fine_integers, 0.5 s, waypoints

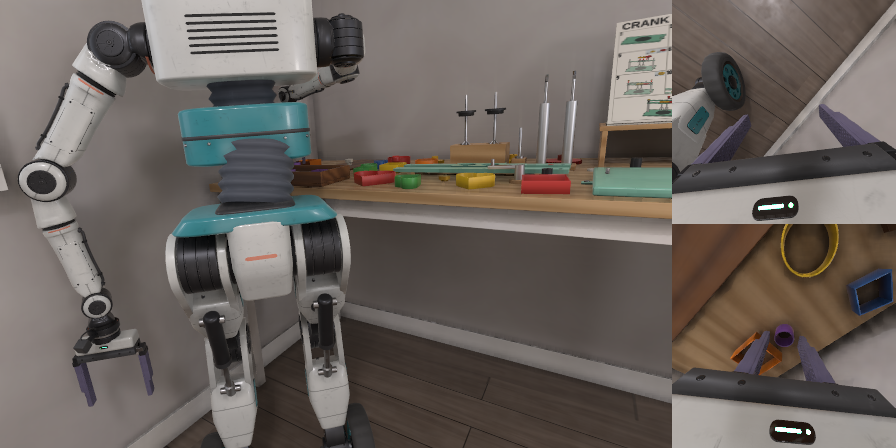R 661 -156 853, 23 -3 -97, 14 99 0, 53. L 40 401 361, 0 0 -100, 0 100 0, 128. Base. Camera -868 -26 988, 95 -17 -26, -20 -98 -7
66084,-15625,85325,1992,29055,-171,5324,4048,40076,36074,-23,31414,-2,12800,0,0,0

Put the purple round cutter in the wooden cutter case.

66013,-15576,84990,1987,29052,-169,3024,4037,40058,36075,-21,31412,-1,12800,-15,5,-1
